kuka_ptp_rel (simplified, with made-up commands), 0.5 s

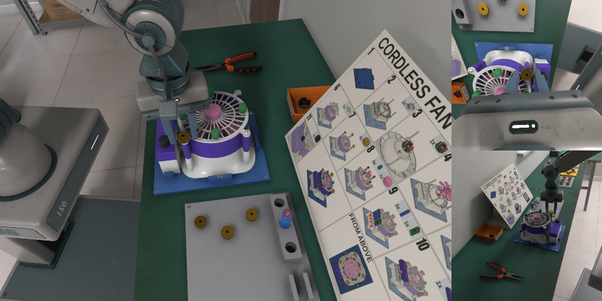R joints -4 10 0 117 0 53 75, 465 25 125, 0 0 -100, -95 -33 0, 31. Torso joints 365. Camera 605 -335 542, -10 61 -78, 99 10 -5

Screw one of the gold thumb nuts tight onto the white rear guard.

PTP_REL {A1 6.04, A2 0.04, A3 6.58, A4 -0.01, A5 -1.47, A6 0.03, A7 -62.81}
